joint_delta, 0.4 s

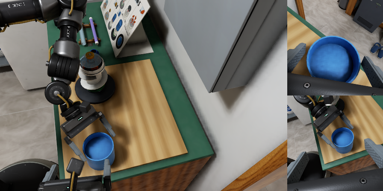R joints 82 51 -58 123 -65 21 -97, 453 -133 280, 2 76 -65, 100 0 3, 110. L joints 88 27 -112 128 -21 -47 -71, 478 -3 111, 50 -62 -60, -78 -63 0, 110. Torso joints 715. Camera 541 -329 837, 12 57 -81, 99 -12 6

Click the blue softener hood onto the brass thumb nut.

R499500500500501499499500 L446507491475565495411500 T501
